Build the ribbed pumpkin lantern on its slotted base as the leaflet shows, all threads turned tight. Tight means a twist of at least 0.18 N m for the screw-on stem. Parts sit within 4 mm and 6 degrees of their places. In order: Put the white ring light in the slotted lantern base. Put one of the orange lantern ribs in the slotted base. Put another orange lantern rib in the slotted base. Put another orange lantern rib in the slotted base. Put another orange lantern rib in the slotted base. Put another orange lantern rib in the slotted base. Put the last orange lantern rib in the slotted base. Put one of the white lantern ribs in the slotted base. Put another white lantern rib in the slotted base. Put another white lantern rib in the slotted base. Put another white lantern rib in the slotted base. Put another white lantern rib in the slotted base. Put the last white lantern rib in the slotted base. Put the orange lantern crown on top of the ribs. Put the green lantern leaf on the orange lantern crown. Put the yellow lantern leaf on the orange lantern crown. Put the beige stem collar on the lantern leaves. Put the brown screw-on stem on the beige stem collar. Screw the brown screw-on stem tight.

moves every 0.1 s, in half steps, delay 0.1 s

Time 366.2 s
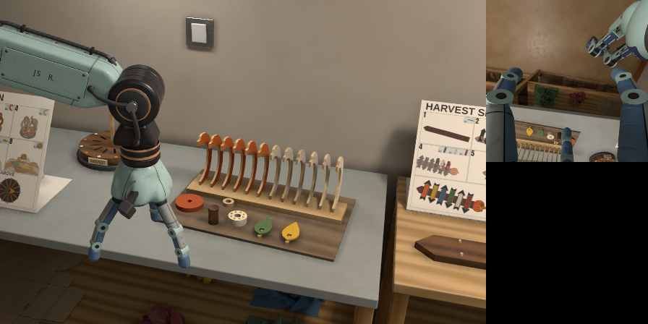C527 R466641447499600500418500557142t500418647i571541647m429541647e381562445

hold
R500496500
R500484500e500484500
R500466500e499466498
R501454502e499456498
R501446502500500500500e499456498
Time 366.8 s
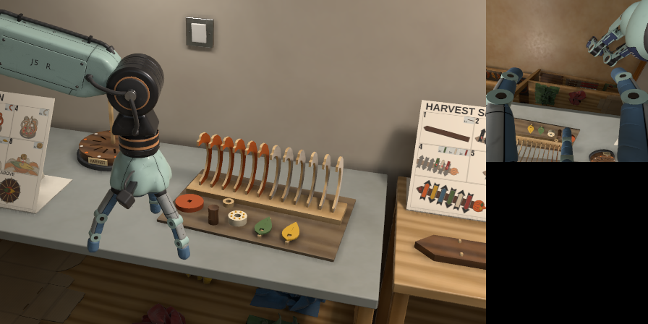C527 R466636447500600500418500557142t500418647i571541647m429541647e380558445

R500450500e499456498
R500458500e501456497
R501462502e502456499
R501458502e501454497
R501460502e501452497
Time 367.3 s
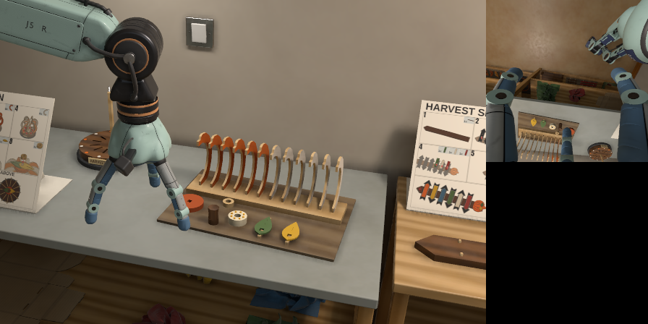C527 R466623447500600500417500556142t500418647i571541647m429541647e380546444

R500462500e502450496
R499472498e505450497
Re505464497
R500502500
R498504497
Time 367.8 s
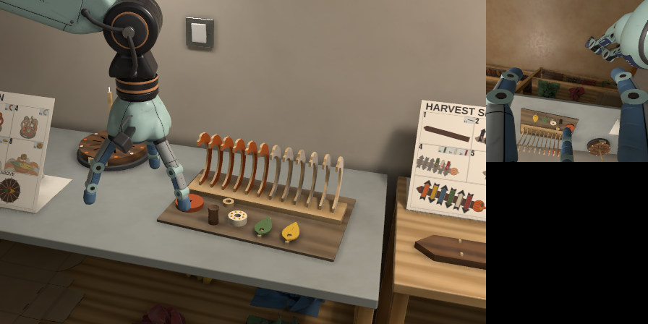C527 R466616447499600500418499557142t500418647i571541647m429541647e381534444

hold
hold
Rt500501500i499499500m501499500
Rt500503500i495497501m505497501
Rt500521506i486492504m514492504
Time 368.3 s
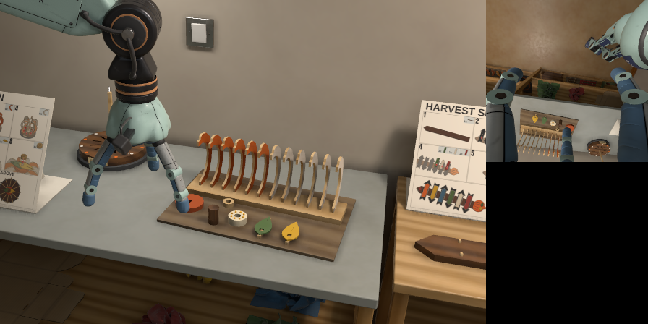C527 R466616447500600500417500556142t500419647i570540647m430540647e381534444

Rt500531507i486492503m514492503
Rt500531505i487493502m513493502
Rt500535499i490495500m510495500
Rt500537493i491495500m509495500
Rt500537488i492495499m508495499
